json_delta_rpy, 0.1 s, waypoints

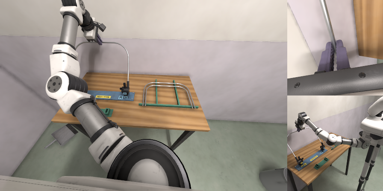R 885 349 304, 54 1 -84, -84 -2 -54, 7. Base. Camera 247 7 549, 65 6 -76, 9 -100 0

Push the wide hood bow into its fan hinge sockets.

{"arm": {"position": {"x": 0.7, "y": 0.2, "z": -3.1}, "rotation": {"roll": 0.0, "pitch": 0.3, "yaw": 0.1}, "grip": 0.27}, "base": {"forward": 0.1, "left": -0.5, "turn_left": 0.0}}
